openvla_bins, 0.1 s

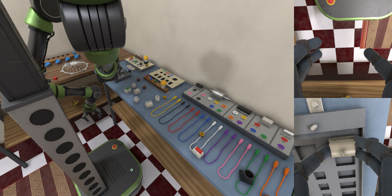R -255 -195 1100, -2 77 63, -78 39 -50, 35, tips 0 -26 146, 12 25 146, -12 26 146. L -410 153 1032, 0 76 65, -83 36 -42, 69, tips 0 44 145, 12 -42 147, -12 -42 147. Base. Camera 1413, 0 -76 -65

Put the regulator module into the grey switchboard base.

128 128 128 128 128 128 68 128 124 129 128 131 129 128 131 129 128 128 128 128 128 128 142 128 128 128 128 128 128 128 128 128 128 128 128
